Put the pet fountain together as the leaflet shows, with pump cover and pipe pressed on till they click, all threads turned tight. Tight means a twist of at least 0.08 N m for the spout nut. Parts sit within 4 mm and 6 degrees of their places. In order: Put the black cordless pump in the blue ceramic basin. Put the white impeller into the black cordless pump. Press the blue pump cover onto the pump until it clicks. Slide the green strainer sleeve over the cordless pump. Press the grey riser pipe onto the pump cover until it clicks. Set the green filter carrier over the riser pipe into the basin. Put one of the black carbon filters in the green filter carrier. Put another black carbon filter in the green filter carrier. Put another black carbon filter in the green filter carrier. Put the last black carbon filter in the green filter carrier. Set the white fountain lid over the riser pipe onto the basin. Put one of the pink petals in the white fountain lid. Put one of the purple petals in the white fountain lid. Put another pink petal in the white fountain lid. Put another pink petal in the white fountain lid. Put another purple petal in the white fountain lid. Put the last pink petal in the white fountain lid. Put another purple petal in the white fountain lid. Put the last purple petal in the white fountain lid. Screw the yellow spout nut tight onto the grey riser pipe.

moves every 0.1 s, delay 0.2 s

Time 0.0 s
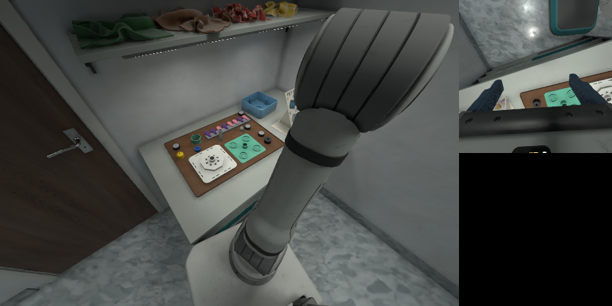C547 R587596363500600500409500458110e532515292

hold
B496500496
B486500486
B474501472
R502499496 B464501458
B460501451
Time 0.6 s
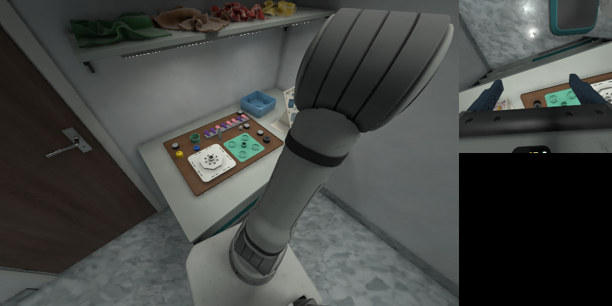C548 R587597363500600499409500458110e532515292

B462501448
B470501452
B482501464
B494502476
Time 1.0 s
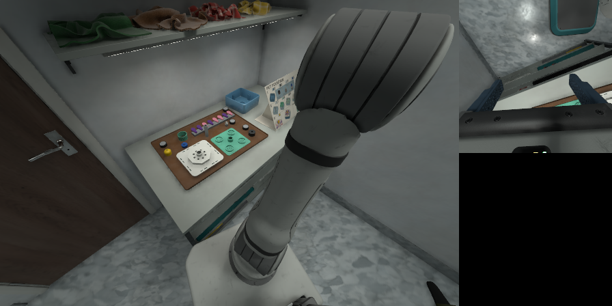C547 R587596363500600500409500458110e531515294

B499503482
B500504476
B500504466
B500503454
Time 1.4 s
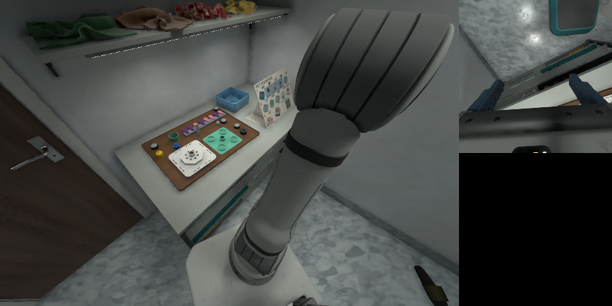C547 R587597363500600500409500458110e532515291

B500504442
B500504431
R501500499 B501503420
R501500500 B501503409
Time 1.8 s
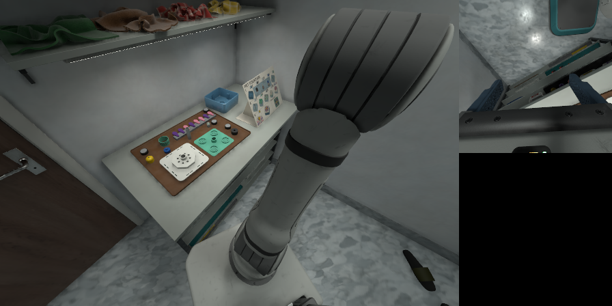C547 R587596363500600500409500458110e532515292

B501504399
B500504391
R501500499500501500500 B500503385
B500502381
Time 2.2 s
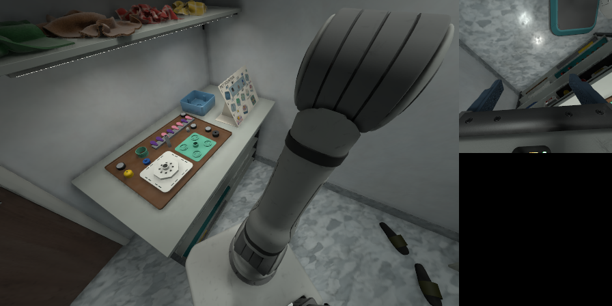C547 R587596363500600500409500458110e532515292

B500503377
B500503375
B502501376
B502502377
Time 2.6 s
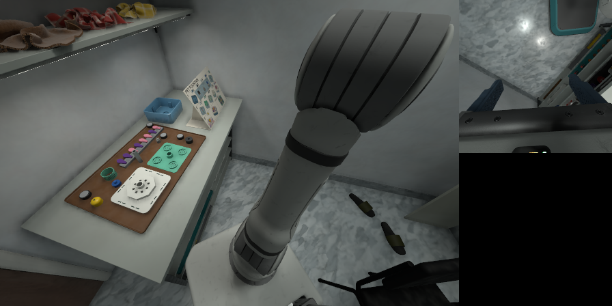C547 R588596363500600500409500459110e533515293

B500504382
B502501391
B505499399
B503504410
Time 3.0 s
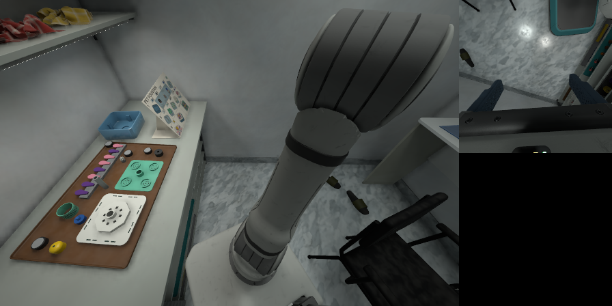C547 R588595363500600500409500459110e533515293

R496497495 B503504418
B504501425
B502503433
B500504444
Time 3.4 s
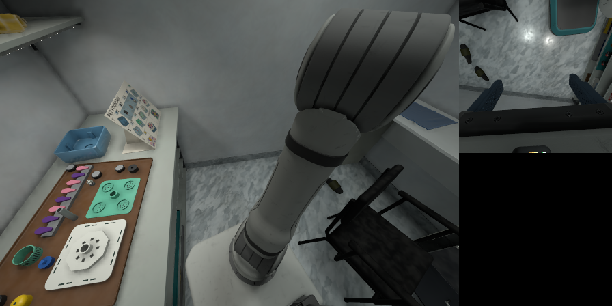C547 R587597363500600500409500459110e532515291

B500502459
R500501503500499500500 B501502471
B501503481
B506502483
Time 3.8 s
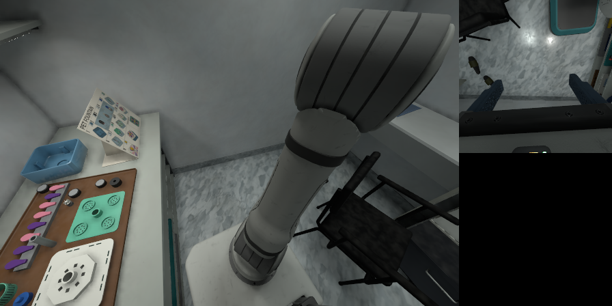C547 R587597363500600500409500459110e532515291

B514502479
B522502471
B529501458
B536500445
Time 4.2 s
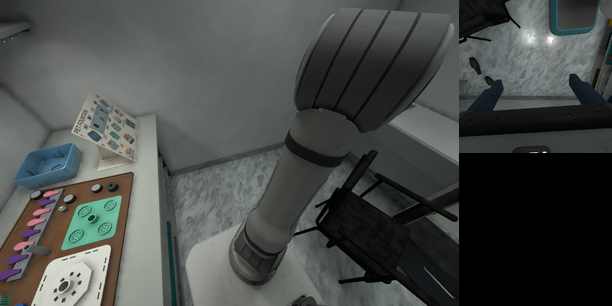C547 R587596363500600500409500458110e532515292

B543499433
R501501501 B548497425
B552496419
B555495415
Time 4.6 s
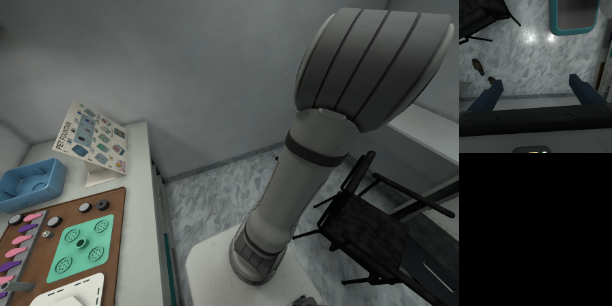C547 R587596363500600500409500458110e533515290

B557494415
B556493416
B555492417
B552491422
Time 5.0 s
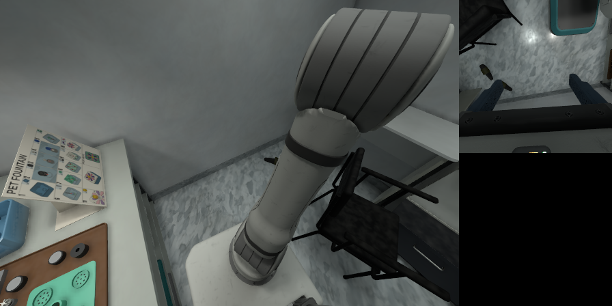C547 R587597363500600500409500458110e533515289

B548491431
B542490442
B536489458
R500500501 B529488474
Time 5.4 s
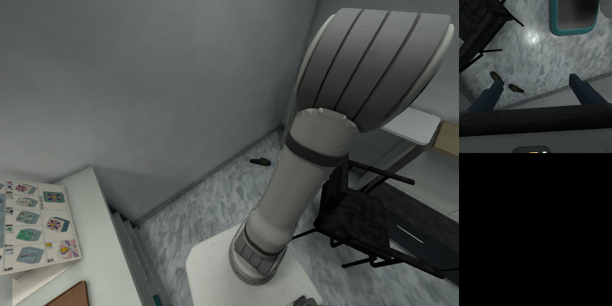C547 R587597363500600500409500458110e533515290

B520488487
R499499499 B512487500
hold
hold
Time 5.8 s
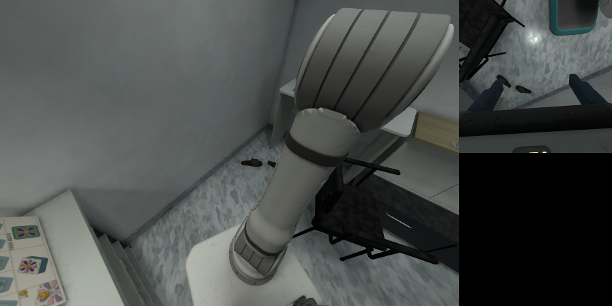C547 R587596363500600500409500458110e533515291

hold
hold
hold
B500500501
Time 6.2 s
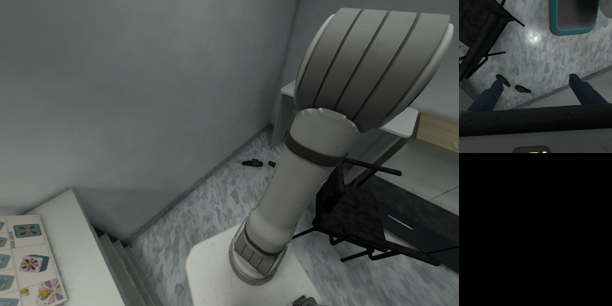C547 R587596363500600500409500458110e532515292

B501500504
B504500509
B508500517
B508500527
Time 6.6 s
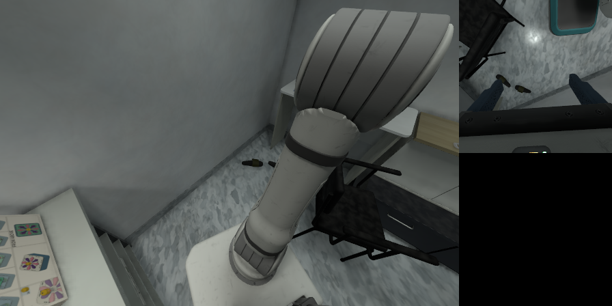C547 R587596364500600500409500458110e532515292

B509500537
R500500499 B510501545
B512501554
R498500501 B513501562
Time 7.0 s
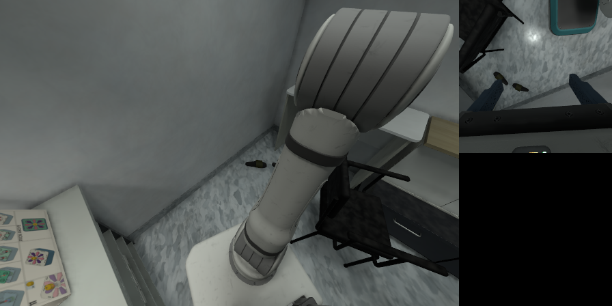C547 R587596363500600500409500458110e532515292

R500500501 B514501571
B515502578
B516502585
B518502592
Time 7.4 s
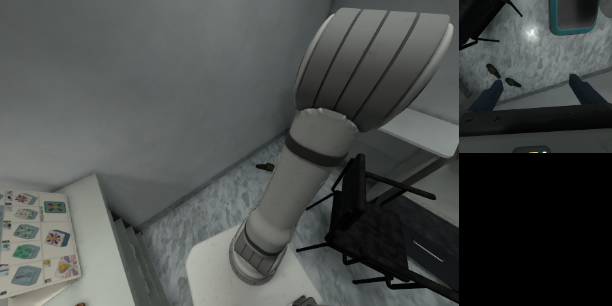C547 R587596364500600500409500458110e532515292

R500500500 B519503598
R498500501 B521503604
B521503610
R501500499500499500500 B522504616
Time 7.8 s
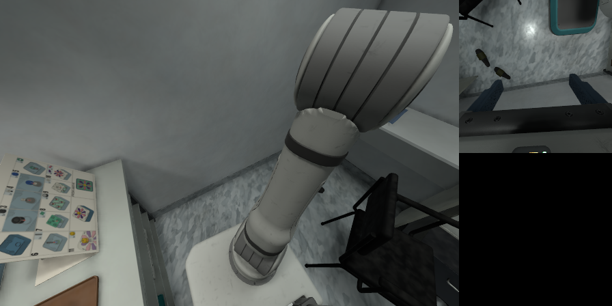C547 R587596364500600500409500458110e533515291

B522505618
B522504621
R502500500 B524507622
B527509619
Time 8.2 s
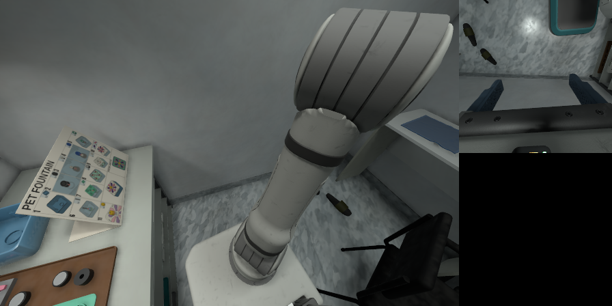C547 R587596363500600500409500458110e534515290

B524505614
B524505616
R504501498 B528511607
B526507595
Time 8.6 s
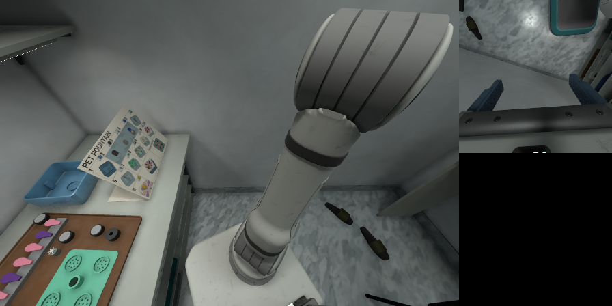C547 R586597364500600500409499458110e532515291

B523502594
B525509591
B524509588
B521505589
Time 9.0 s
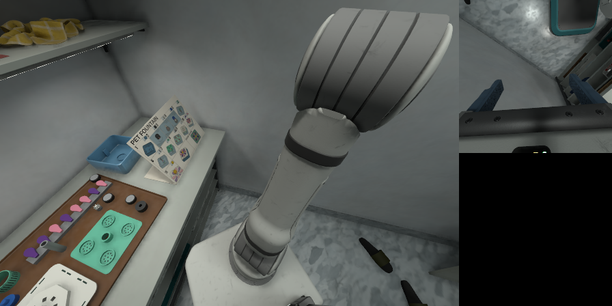C547 R585597364499600500409499458110e531515291

B523509588
B525513580
B521507576
R510501496 B521509580
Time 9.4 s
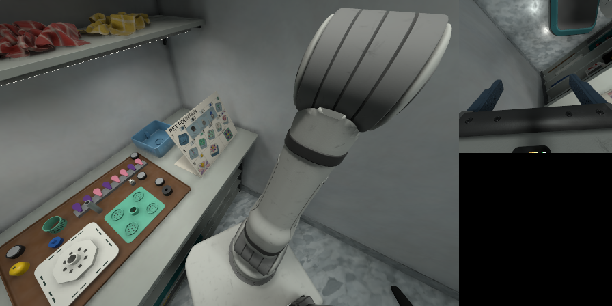C547 R586597364500600499409500458110e534515290

B522513573
B519510571
B517509573
B517514564
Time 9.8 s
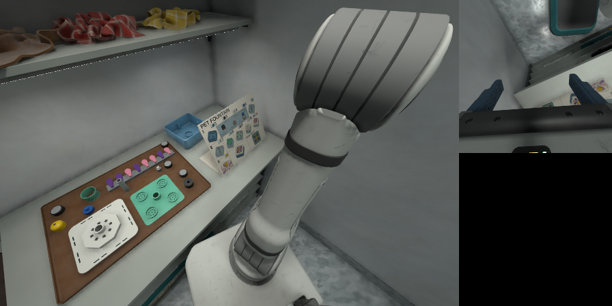C547 R587596363500600500409500458110e534515291

B514512560
B511511561
R507501498 B512515554
B511515547
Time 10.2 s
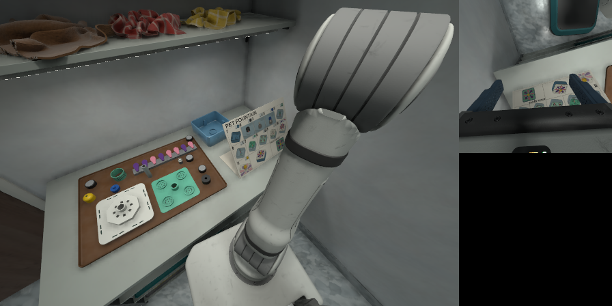C547 R586596363500600500409500458110e533515291

R498499500500501500500 B508513541
B507514538
B506516534
B504515530
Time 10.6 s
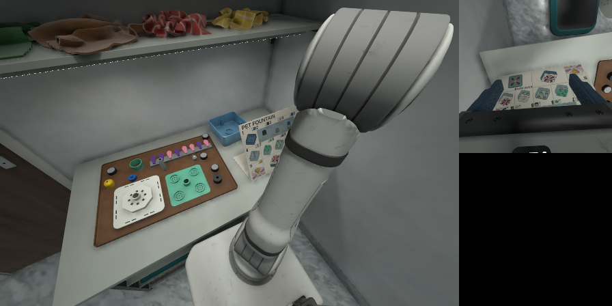C547 R586597363499600500409499458110e531515291

B503515527
B503516520
R498500501 B502516514
R502500500
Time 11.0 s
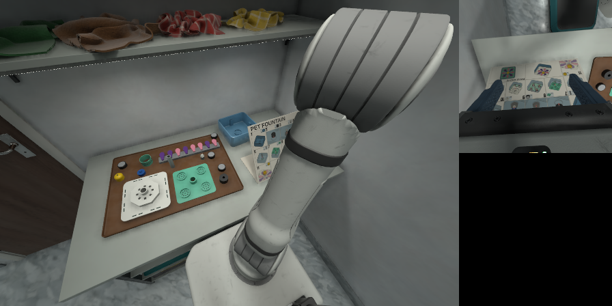C547 R586596363499600500409499458110e532515292

R503500499
hold
hold
hold
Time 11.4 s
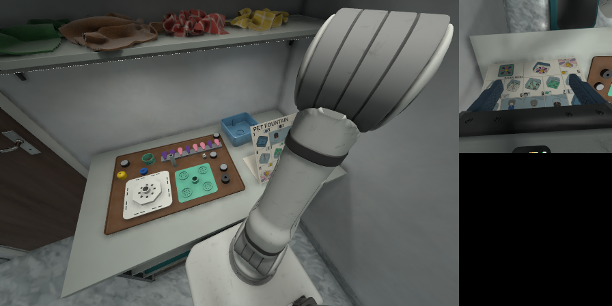C547 R587596363499600500409499458110e532515292

hold
hold
hold
R494498500 B500500500
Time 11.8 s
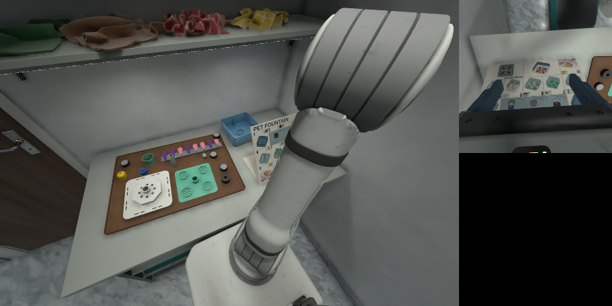C547 R587596363500600500409499458110e532515292

R486497500500501500500
R472501499
R460509499500502500460
R448516499500503500460
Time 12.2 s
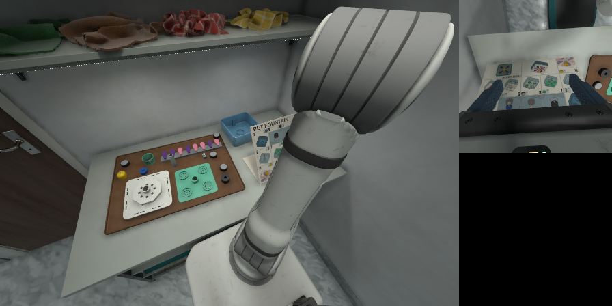C547 R583596363500600500409500459110e531514291

R442519499500503500460
R438521499500503500460
R438522499500503500461
R438523499501504501500
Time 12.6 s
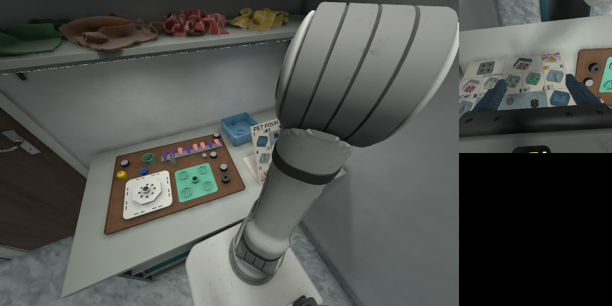C547 R562602363500600499407500463094e525513285

R439524499501504501500
R439526499500503501500
R439527500500503501500
R440529500500503501500
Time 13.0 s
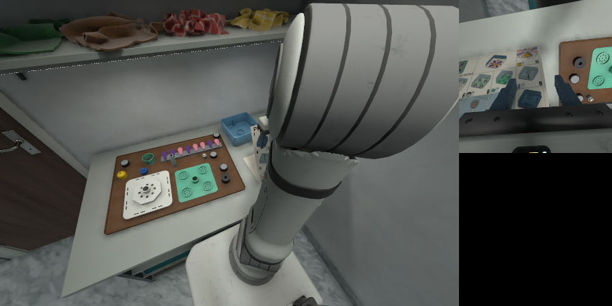C547 R537612362501600500405501468059e521513280

R442531499500503501500
R444535499500503501500
R448539500500503501500
R455547500500502501500
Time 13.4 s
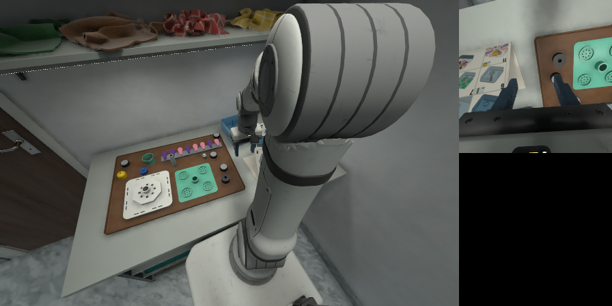C547 R513624362501600500404501472059e520513284

R465553500500502501500
R478555500
R488551501
R496541501
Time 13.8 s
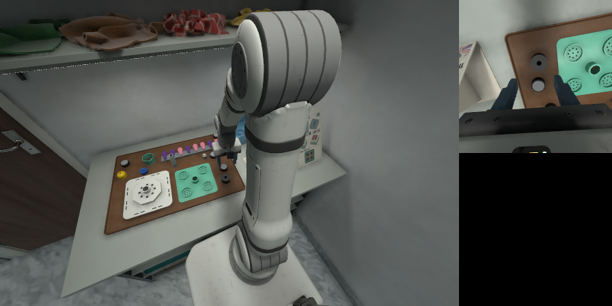C547 R496644361501600500403501475059e514515298

R499530501
R500518500
R500509499
R500503500
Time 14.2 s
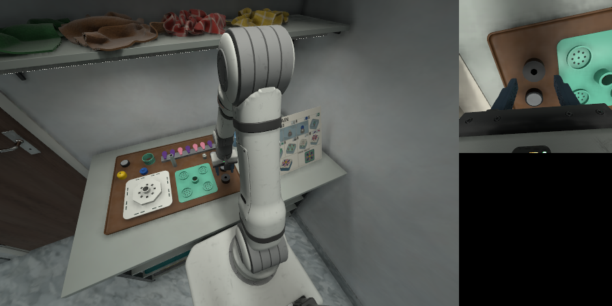C547 R494659361500600500403500475059e509521314

hold
hold
hold
R502511499
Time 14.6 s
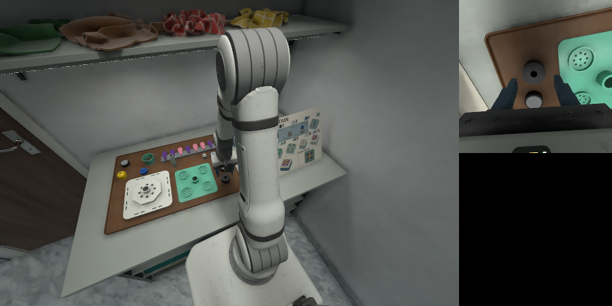C547 R494661361500600500403500475059e508522316

R503521499
R502524500
R501519500
R501514499
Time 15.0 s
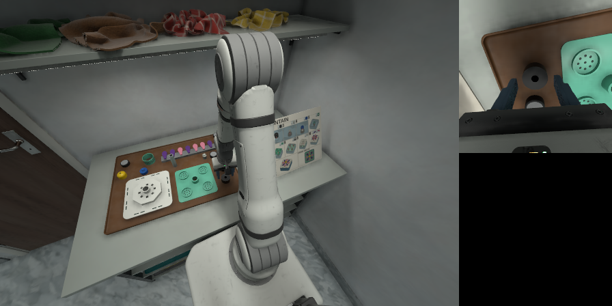C547 R495666361500600500403500475059e507524319

R500510500500500500460
R500505500500500500460
R500501500500500500460
R500500499500500500460
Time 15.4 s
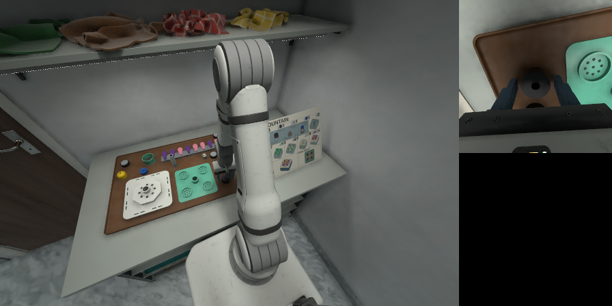C547 R495671361500600500403500475057e506527326

R500500500500500500460
R500500500500500500490
R500498500500500500490
R500487500500500500490
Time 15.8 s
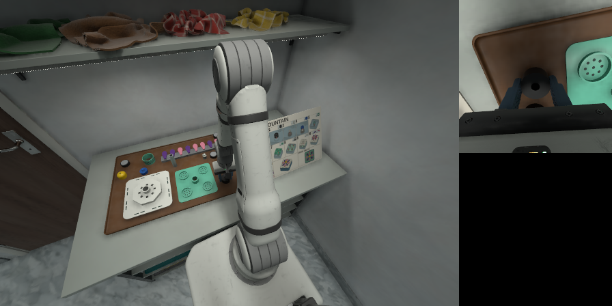C547 R495672361500600500403500475044e506527326

R500472500
R500454501
R501441502
R502433507
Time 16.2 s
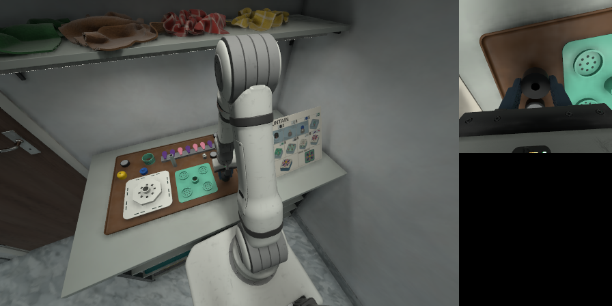C547 R495661361500600500403500475044e508522316

R504432513500501500500
R507439527500502500500
R510448541500502500500
R514464555500503500500
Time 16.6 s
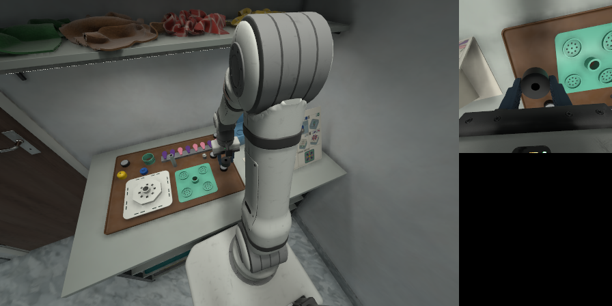C547 R496638365500600500403500476044e514516301

R516477564500504500500
R517489568500504500500
R517496570500503499500
R517502569501503499500
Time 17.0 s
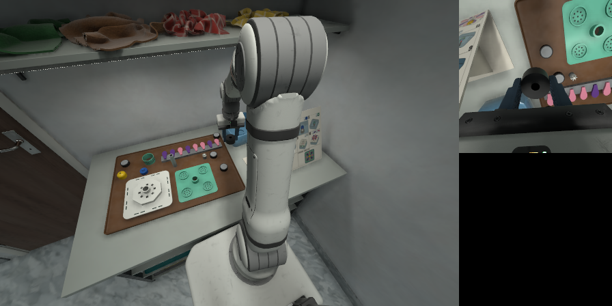C547 R502624388499600500402499480044e515517306

R517506569501504500500
R517510569501504500500
R517514569501504500500
R516519567501503500500
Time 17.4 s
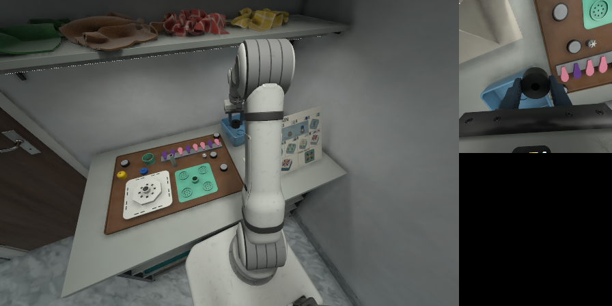C547 R509624416500600499401500485044e516527328

R516524565501503500500
R514534559501503500500
R512545550501503500500
R508554534
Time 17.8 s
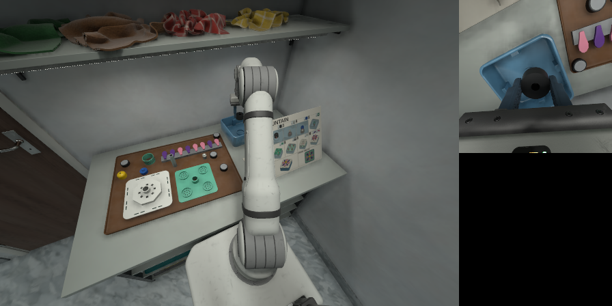C547 R515632443500600499401500489044e518546351

R504556520501501500500
R501548508
R500536502
R500522500
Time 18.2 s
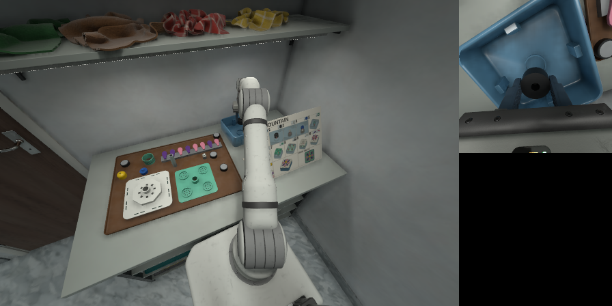C547 R518653455500600500400500492044e520567365

R500511500
R500504500
hold
hold
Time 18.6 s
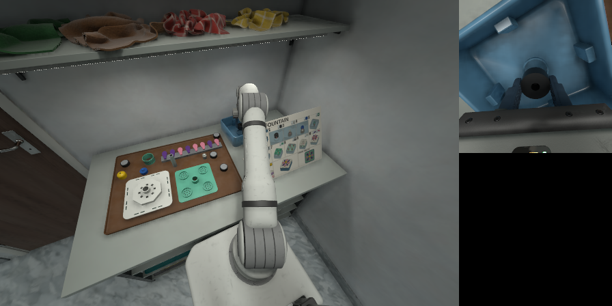C547 R518662456500600500400500492044e520572367

hold
R499506498
R499513497
R499517498
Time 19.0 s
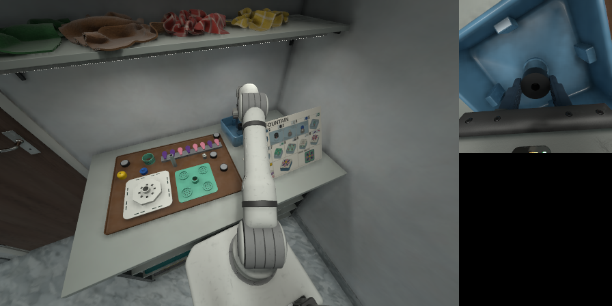C547 R518662455500600500400500492044e520572368

R500515499
R500512499
R500509500
R500509500
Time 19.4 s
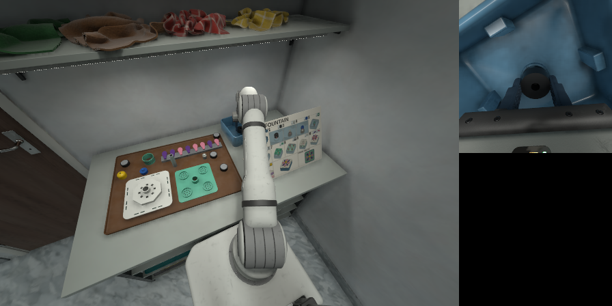C547 R518668454500600500400500492044e520574368

R500508500
R500505499
hold
hold
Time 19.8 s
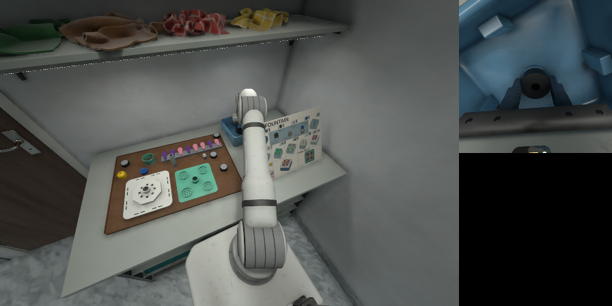C547 R518671455500600500400500492044e519575370

R500507499
R500509499
R500510500
hold
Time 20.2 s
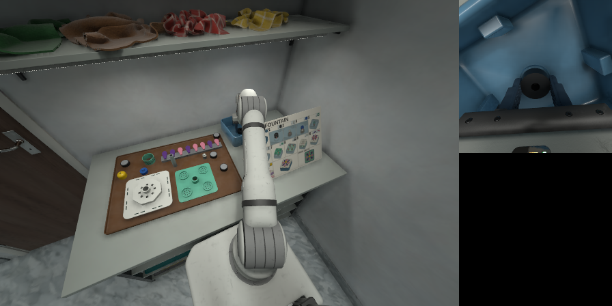C547 R518671455500600500400500492044e519576370

hold
R500506499
R500504499500500500516
R500503499
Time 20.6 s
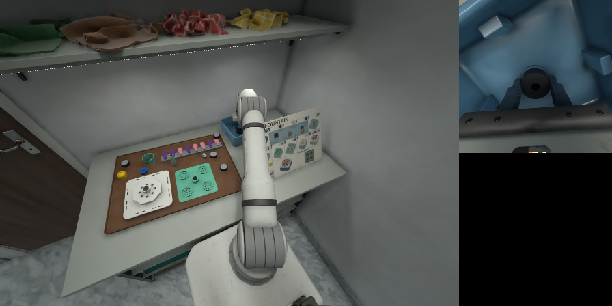C547 R518671455500600500400500492044e519576370

hold
hold
hold
hold
